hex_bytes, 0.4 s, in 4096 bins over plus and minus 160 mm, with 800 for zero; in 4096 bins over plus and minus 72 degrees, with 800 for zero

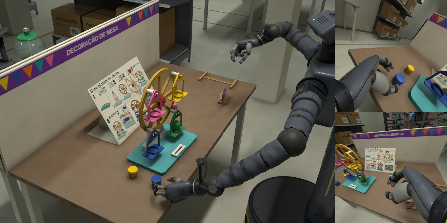R 351 735 1616, -39 73 -56, -87 -10 48, 20, tips 15 29 124, 24 64 126, 6 64 125, -10 40 66, -21 39 59. L -14 995 1023, -51 44 74, 82 0 57, 50, tips 15 -14 125, 23 -79 125, 6 -79 125, -10 -40 66, -22 -39 60. Base. Camera 1049, 0 54 84, 100 0 0

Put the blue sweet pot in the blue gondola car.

800800800800800800CB78008008008008008008008008008008008008008008007F27FC88A80D8007FA71380181A8008037EC8008007DD801800800800800800800800800800
